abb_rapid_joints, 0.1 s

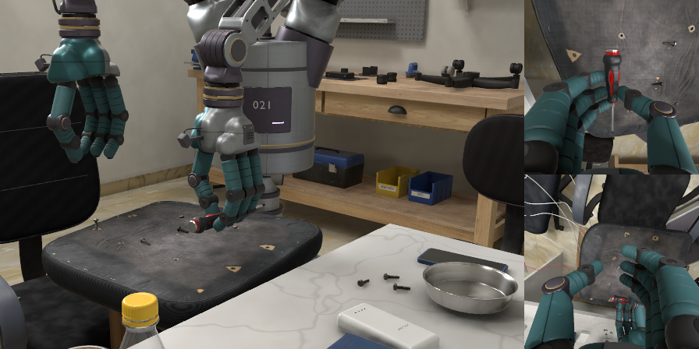R joints 43 47 34 91 -57 54 -133, 702 -446 177, 2 0 -100, -87 49 -1, 38, tips 0 -34 231, 37 32 234, 0 32 234, -37 32 234. L joints -15 79 9 65 142 -49 -89, 769 -152 44, 1 -1 -100, -70 -71 0, 17, tips 0 25 231, 37 -25 234, 0 -20 234, -37 -14 235. Torso joints 176. Camera 2074 -179 461, -97 8 -25, 8 100 1
T_ROB_R: MoveAbsJ [42.6,47.1,33.6,91.1,-56.6,53.8,-133.1], vmax, fine, tool0;
T_ROB_R: g_MoveTo 38.4;
T_ROB_R: Set_thumb [0.0,-34.4,231.2];
T_ROB_R: Set_index [36.8,32.1,234.1];
T_ROB_R: Set_middle [0.0,32.2,234.1];
T_ROB_R: Set_ring [-36.8,31.6,234.5];
T_ROB_L: MoveAbsJ [-14.9,78.9,9.2,64.6,141.8,-48.8,-89.2], vmax, fine, tool0;
T_ROB_L: g_MoveTo 17.0;
T_ROB_L: Set_thumb [0.0,25.3,231.3];
T_ROB_L: Set_index [36.8,-25.2,234.4];
T_ROB_L: Set_middle [0.0,-20.0,234.0];
T_ROB_L: Set_ring [-36.8,-14.0,234.6];
Set_torso [176.0];

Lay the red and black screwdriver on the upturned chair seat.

T_ROB_R: MoveAbsJ [44.2,45.6,34.5,90.2,-54.6,56.0,-136.3], vmax, fine, tool0;
T_ROB_R: g_MoveTo 38.3;
T_ROB_R: Set_thumb [0.0,-34.5,231.1];
T_ROB_R: Set_index [36.9,32.3,234.0];
T_ROB_R: Set_middle [0.0,32.7,234.2];
T_ROB_R: Set_ring [-36.9,31.8,234.4];
T_ROB_L: MoveAbsJ [-16.3,82.2,9.7,60.2,141.2,-49.3,-88.4], vmax, fine, tool0;
T_ROB_L: g_MoveTo 2.5;
T_ROB_L: Set_thumb [0.0,11.1,225.9];
T_ROB_L: Set_index [36.9,-18.6,232.3];
T_ROB_L: Set_middle [0.0,-11.2,231.0];
T_ROB_L: Set_ring [-36.9,-7.4,232.0];
